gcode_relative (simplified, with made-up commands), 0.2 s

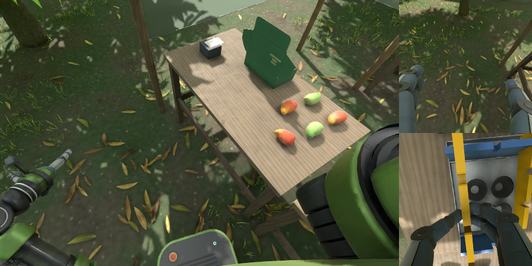R 59 -909 150, -7 4 -100, -26 96 6, 6, tips 0 -11 145, 12 12 146, -12 12 146. L 470 383 245, 77 28 -57, 34 -94 0, 126, tips 0 75 145, 12 -74 147, -12 -74 147. Base. Head -16 57. Camera 99 -22 808, 53 -15 -84, -27 -96 0

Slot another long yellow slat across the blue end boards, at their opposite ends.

T1 G91 G1 X-0.2 Y0.1 Z-7.6 A0.2 B0.6 C0.0 S0.0
